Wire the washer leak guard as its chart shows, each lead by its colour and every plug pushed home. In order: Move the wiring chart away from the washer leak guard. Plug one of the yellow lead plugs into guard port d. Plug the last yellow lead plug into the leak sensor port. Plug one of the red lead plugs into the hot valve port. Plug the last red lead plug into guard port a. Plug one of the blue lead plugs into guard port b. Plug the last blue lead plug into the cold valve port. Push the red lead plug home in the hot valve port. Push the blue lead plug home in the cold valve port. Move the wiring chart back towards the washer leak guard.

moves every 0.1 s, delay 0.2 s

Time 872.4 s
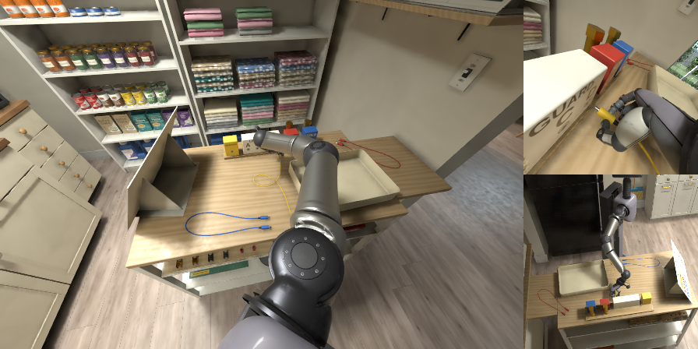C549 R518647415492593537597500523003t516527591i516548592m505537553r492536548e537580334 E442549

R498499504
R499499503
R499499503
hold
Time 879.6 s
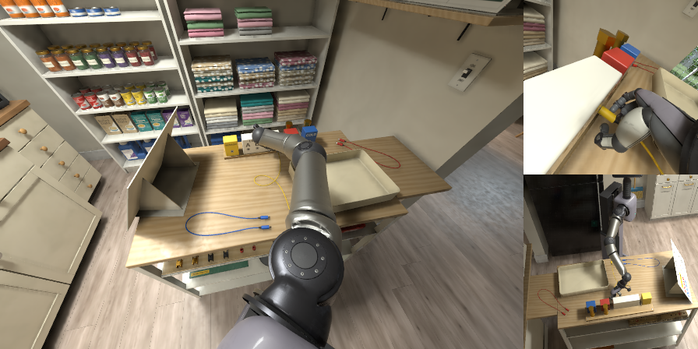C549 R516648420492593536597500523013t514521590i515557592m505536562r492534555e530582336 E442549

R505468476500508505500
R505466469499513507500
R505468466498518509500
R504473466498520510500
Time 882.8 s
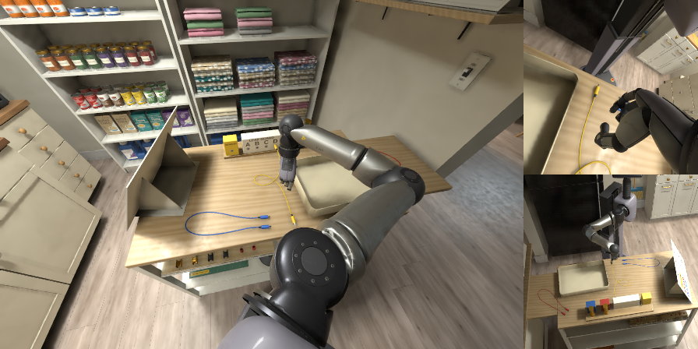C549 R525623348519594527471532410012t514522591i514557591m505536563r492534555e572577307 E442549

R499508485494522499500
R500508486493522499500
R500509487493523500500
R500510489493523499500
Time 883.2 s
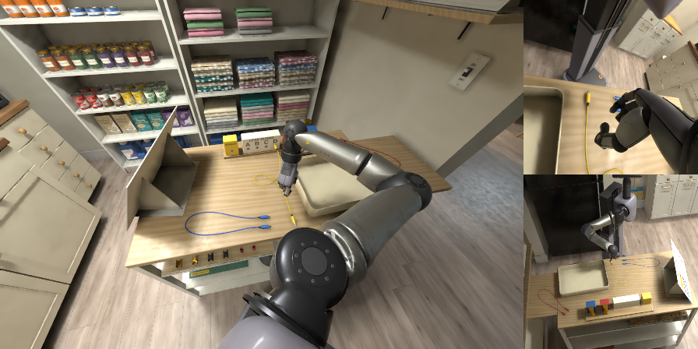C549 R525625342526596513448525419012t514522591i514557591m505536563r492534555e574578304 E442549

R499511490493522499500
R499511491493522499500
R500512492492522498500
R500513493492522498500
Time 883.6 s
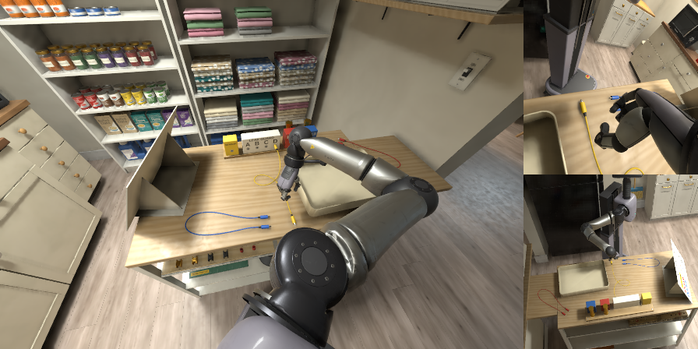C549 R525629338528596499429520432012t514522591i514557591m505536563r492534555e576578302 E442549

R500514494492522498500
R499515495492522498500
R500517495491522498500
R500519496491521498500
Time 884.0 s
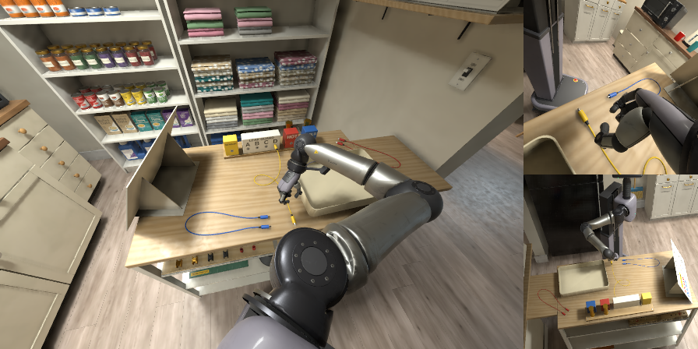C549 R526634335528594480412516455012t514522591i514557591m505536563r492534555e577579300 E442549

R500521495492519498500
R500521495493516498500
R500521495495511498500
R500518495497507499500
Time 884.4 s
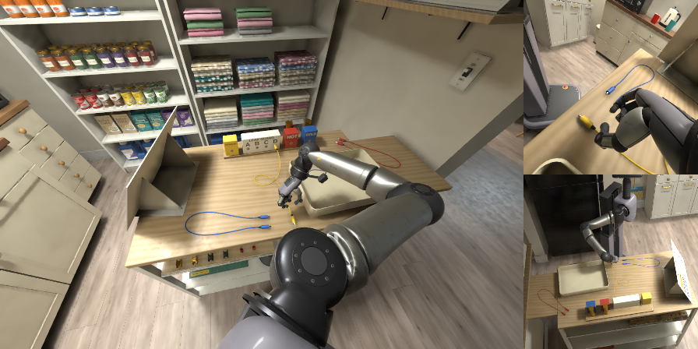C549 R526641333524591465405515474012t514522591i514557591m505536563r492534555e577580299 E442549

hold
R499504498
hold
hold
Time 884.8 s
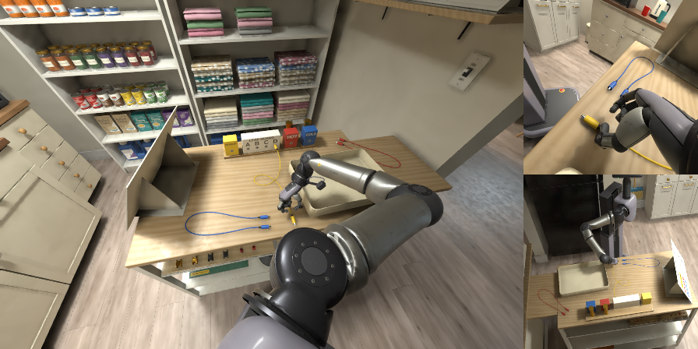C549 R526646332521589460403515481012t514522591i514557591m505536563r492534555e577581299 E442549

hold
hold
hold
R498500500
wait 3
R502506495
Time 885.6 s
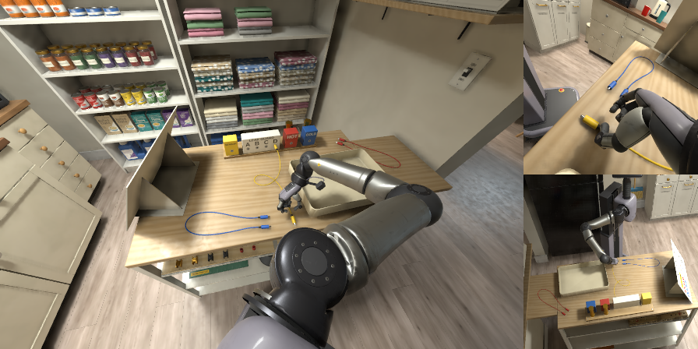C549 R526647332521589460403515481012t514522591i514557591m505536563r492534555e577581299 E442549

R504513491
R506518488
R505519490
R504517492
R502514495
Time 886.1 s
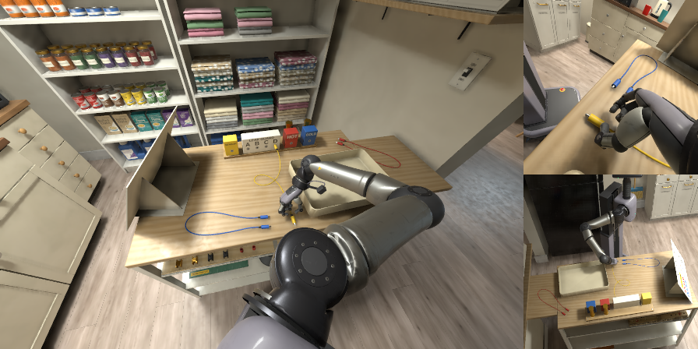C549 R527651329521589460403515481012t514522591i514557591m505536563r492534555e578582297 E442549

R501508497
hold
R499501499
Ri500500501
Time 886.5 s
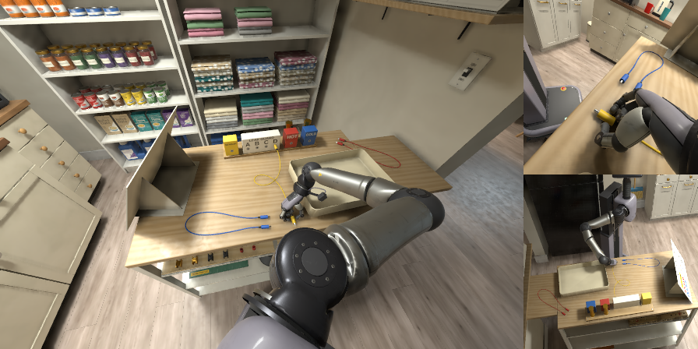C549 R528656328521589460403515481012t514522591i514557591m505536563r492534555e578582297 E442549

R500501499499500499500
hold
R500501499i500501502
Rt500504500i500497501
Rt500505500i500496501
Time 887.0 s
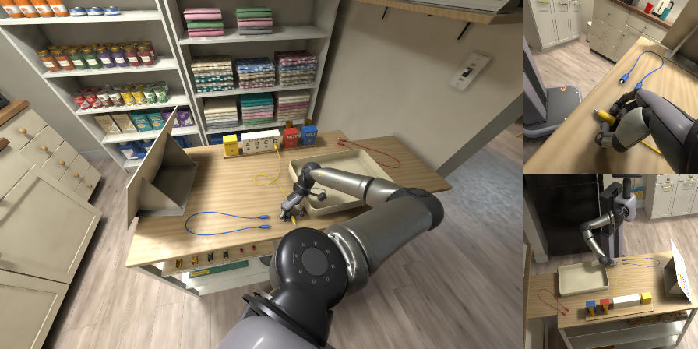C549 R528656328521589460403515481011t514522591i515556591m505536563r492534555e578582297 E442549

Ri500496501
Ri500496501
Ri500496501
Rt500502500i500495500
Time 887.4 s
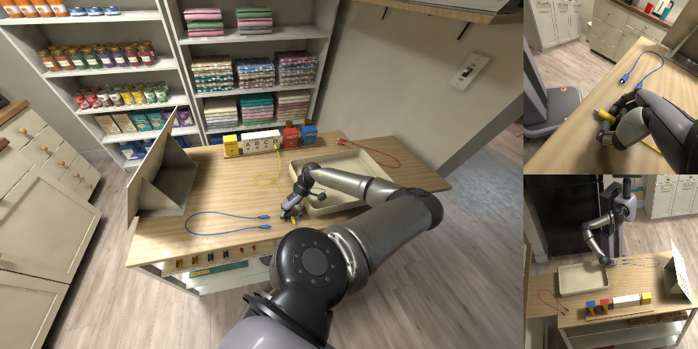C549 R528656328522589459403515481006t514526591i515553591m505536563r492534555e578582298 E442549

Rt500499499i500499499
Rt501504497i501496497m500500498r500500498
Rt501508496i501493496m500500497
Rt501507497i501495498r500500497
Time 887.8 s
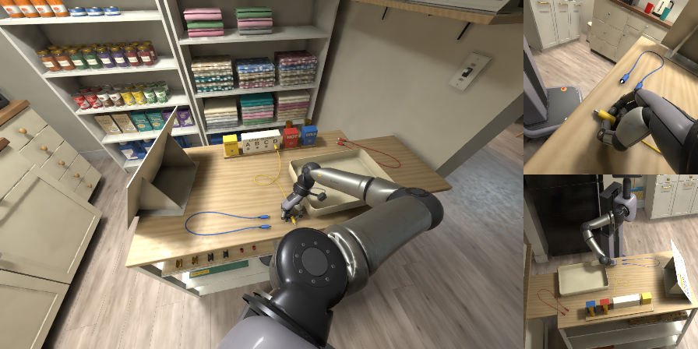C549 R528656328522589459403515481004t514526590i515550591m505536563r492534555e578582298 E442549

Rt501504499i501496499m500500497
Rt500503499i500497499r500500498
Rm500500497r500500498
Ri500497499r500500498
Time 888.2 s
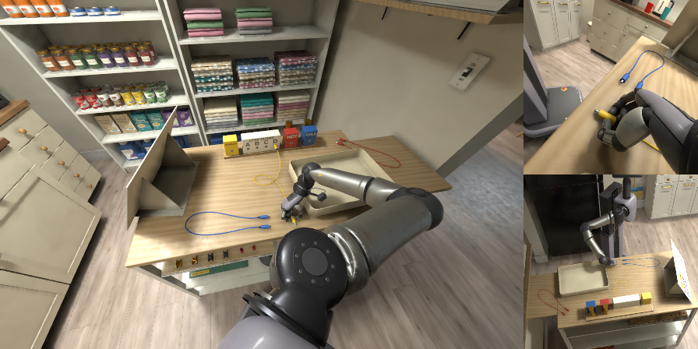C549 R528656328522589459403515481002t515528590i516549591m505537559r492534552e578582297 E442549

Rm500500497r500500498
hold
Rm500500498r500501498
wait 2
R497487500501499500500
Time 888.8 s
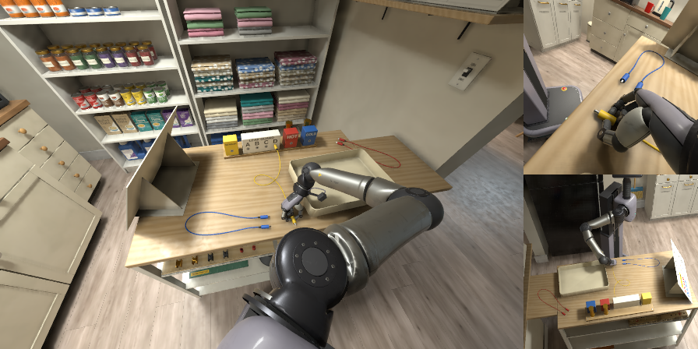C549 R528656328522589459403515481003t514527590i515549591m505537554r492535549e578582297 E442549

R495474501502497500500
R492462502504491501500
R491458504506486501500
R489462506508482501500t501505498i501495498m500501499r500501499
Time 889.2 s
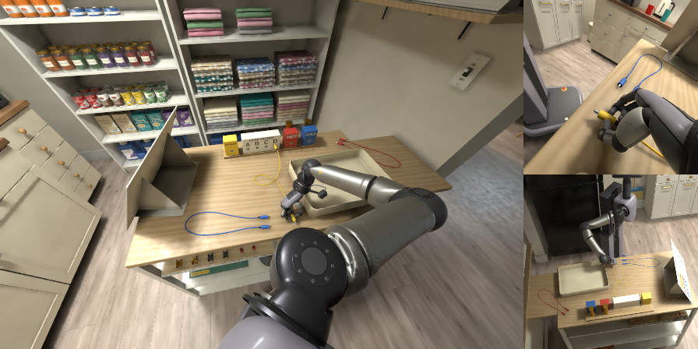C549 R527649328523590462404515477003t514527590i515549591m505537554r492535548e578581296 E442549

R489469508509480501500t501506498i501494498
R489476509509479501500t501507497i501493497
R490480509509479501500t501504499i501496499
R490482509508479501500
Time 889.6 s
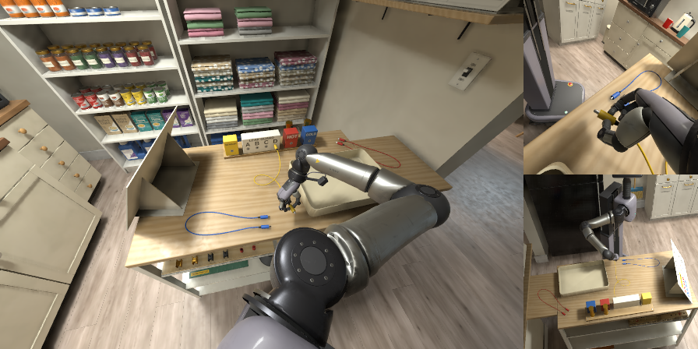C549 R524637331529593478411517457003t515528590i515548591m505537553r492536547e578579298 E442549

R490484509508479501500i501496498
R489486509508479501500
R489487510508479500500
R489489510508478500500
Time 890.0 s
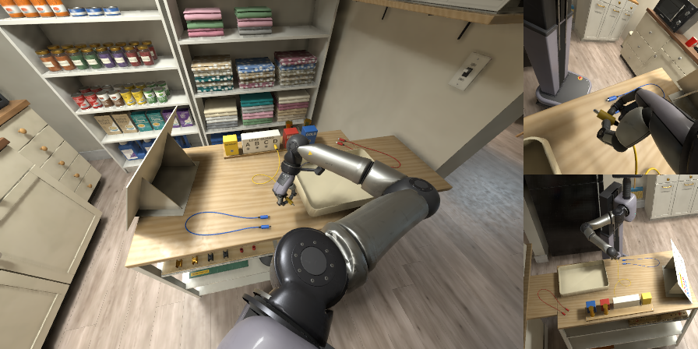C549 R521631335530595496425521438003t515527590i516549592m505537553r492536547e575578303 E442549

R489489511508478500500
R489490511508478500500
R489491512508479500500
R489492512507479500500
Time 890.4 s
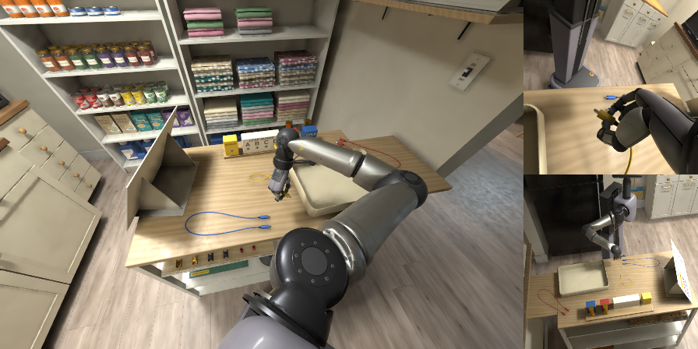C549 R518628339529595511441527424003t515527590i516549592m505537553r492536547e573578307 E442549

R488492512507479500500
R487493512506478500500
R487494513506478500500e489496513
R487495514506478500500e490495512
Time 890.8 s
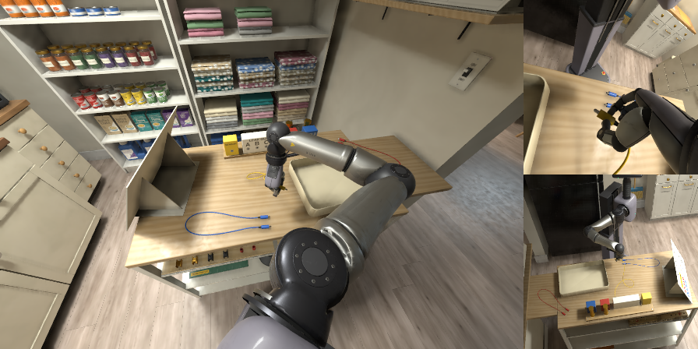C549 R513625345523593528466535413003t515527590i516549592m505538553r492536547e568578313 E442549

R486496515506478500500
R486497515506478500500
R485497515505478500500
R484497516505478499500
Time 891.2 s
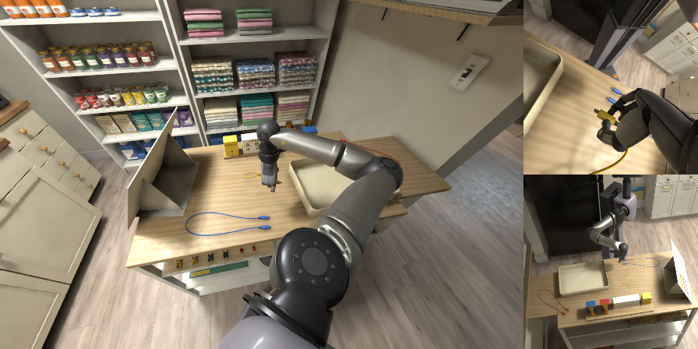C549 R508624351514591540490541409003t515527590i516549592m505538553r492536547e564577317 E442549

R483497516504477498500
R482498517504477498500
R482499518503478497500
R481500518503478497500
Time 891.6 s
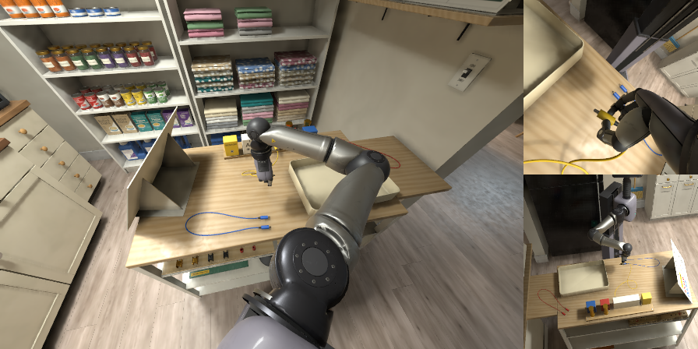C549 R502623357503588547516546413003t515527590i516549592m505538553r492536547e559576322 E442549

R481501518503478496500
R480502519502478496500
R480502519502478495500
R479503520502478494500
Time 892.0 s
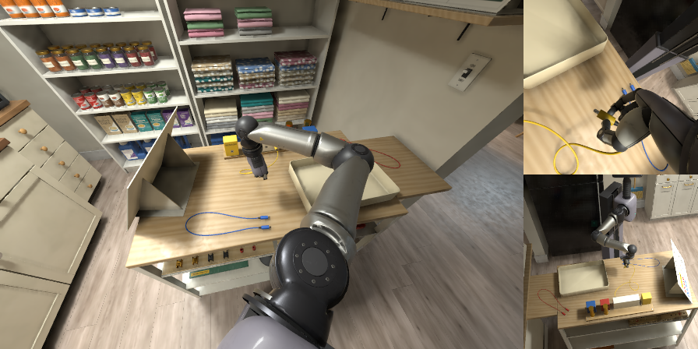C549 R497624363494587549538547420003t515527590i516549592m505538553r492536547e553576326 E442549

R479504519502478494500
R479505519501478493500
R479505519501478492500
R480506519501479492500
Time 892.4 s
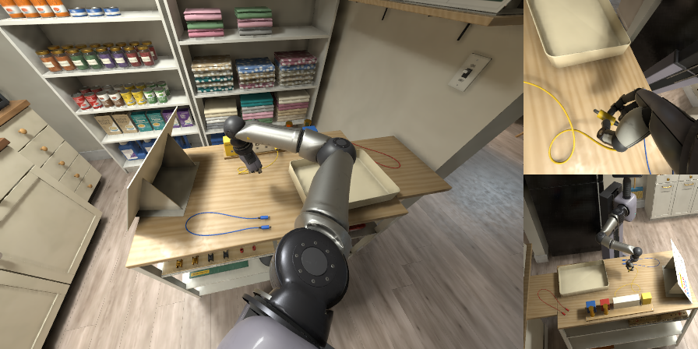C549 R489625370487587548561545435003t515527590i516549592m505538553r492536547e545575331 E442549

R480507519502479491500t500504499
R481508518502479491500
R481509518501479490500
R482509517501480490500
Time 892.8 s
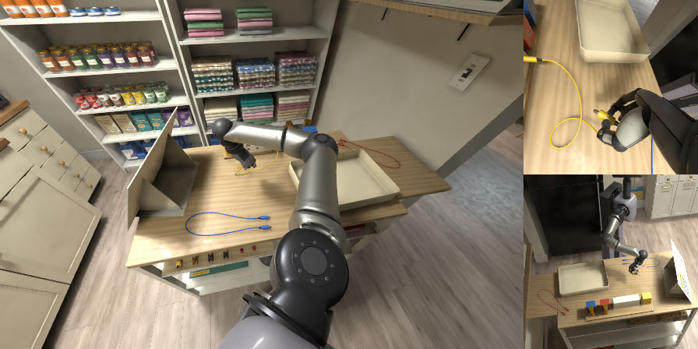C549 R481628378484588544583536457003t515527591i516548592m505538553r492536547e532575335 E442549

R482509517501480490500
R483510517502480489500t501504498
R483511517502480489500e474506502
R484513517502481488500t501505498i501495497e473507502
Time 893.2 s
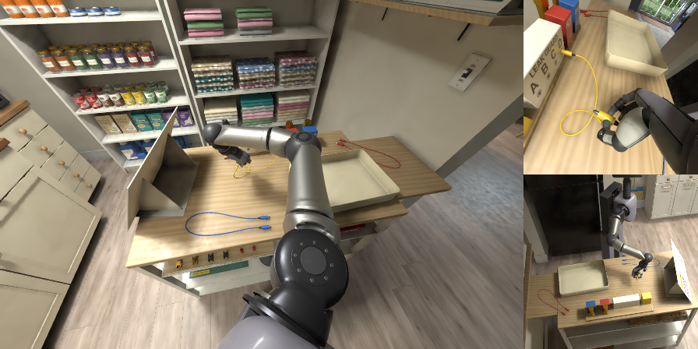C549 R476632384485590541593527476003t515527591i516548592m505538553r492536547e525575337 E442549

R484515518502481488500e475509500
R484518521503481488500
R484521523503482489500t501506498
R486523524503485490500t501507497i501494497
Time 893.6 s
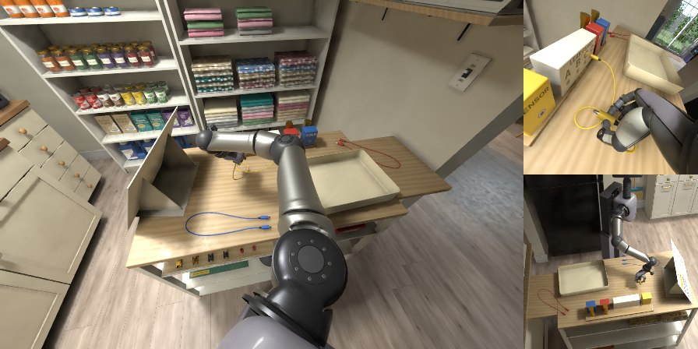C549 R469638392489591540599511503003t515527591i516548591m505538553r492536547e513579337 E442549

R489522522503489493500t501508497i501493496
R493517518502494496500t501509496i501492495
R496511512i501491495
R498505506501499500500t501508497i501493496
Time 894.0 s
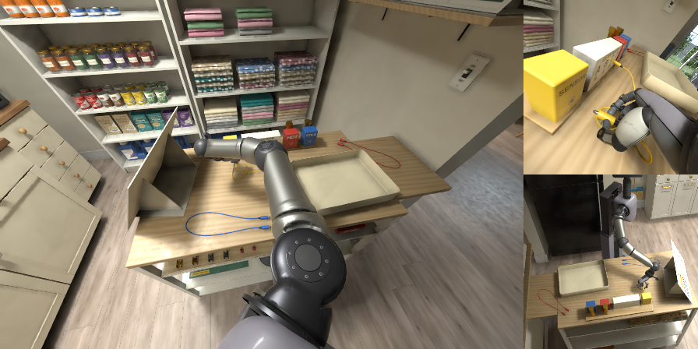C549 R465646400492591540598500518003t515528591i516548591m505538553r492536547e503583336 E442549

Rt501505498i501495498m500500499
Rt501504498i501496498
Ri500496498
Rm500500501
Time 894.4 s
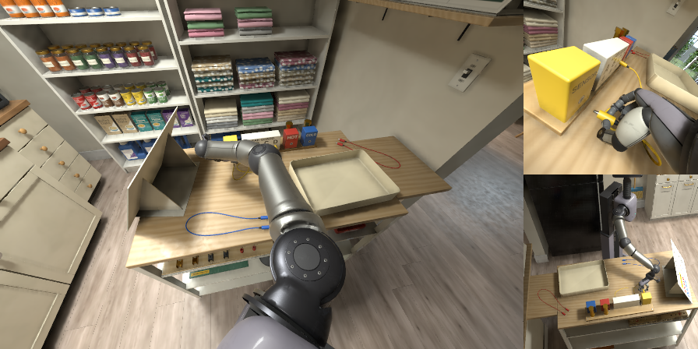C549 R464648402492591541598500519003t515527591i516548591m505538553r492536547e501584335 E442549

hold
hold
hold
hold
R501499498
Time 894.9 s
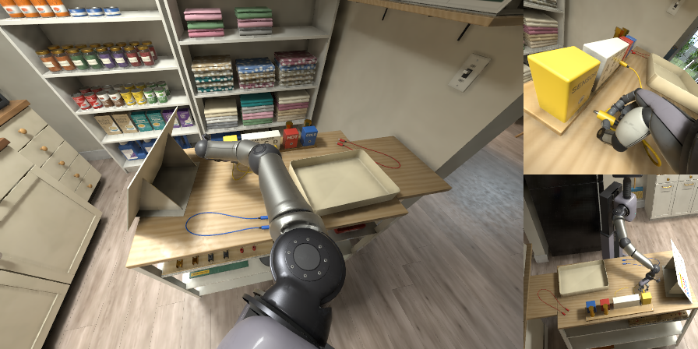C549 R465647402492591541598500519003t515527591i515548591m505538553r492536547e501584336 E442549

hold
hold
R501498499
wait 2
R502496492
R503494485
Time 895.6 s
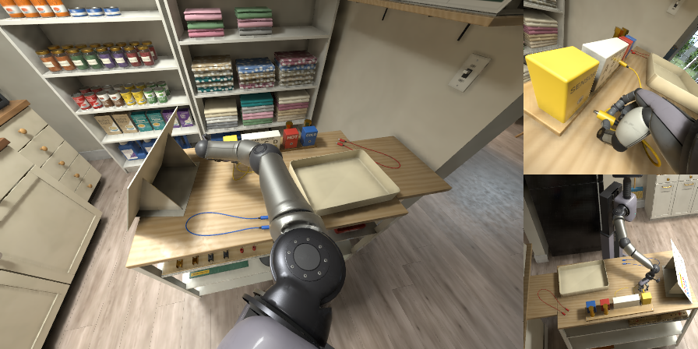C549 R465647402492591541598500519003t515527591i515548591m505538553r492536547e501584336 E442549

R503492482
R503493483
R502495489
R501497494
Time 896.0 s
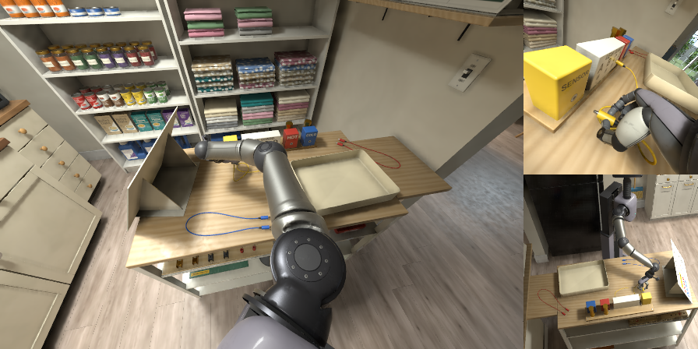C549 R466646397492591541598500519003t515527591i515548591m505538553r492536547e506582337 E442549

hold
hold
hold
hold
R499500506502500500500
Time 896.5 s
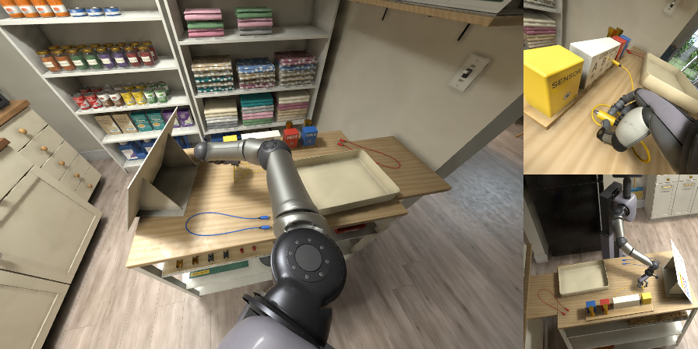C549 R466645395492591541598500519003t515527591i515548591m505538553r492536547e507581337 E442549

R497501513504500500500
R496502519505500501500
R495502520506500501500
R495502519506500501500
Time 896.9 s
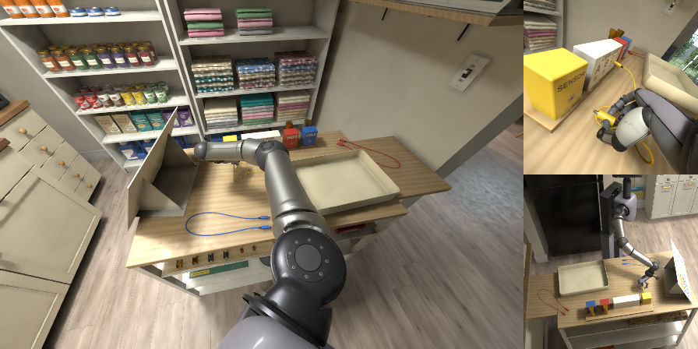C549 R465645399492589544598500519003t515527591i515548591m505538553r492536547e504582336 E442549

R496502517505500501500
R497501513
R498499509502500501500
R498499505t500504499
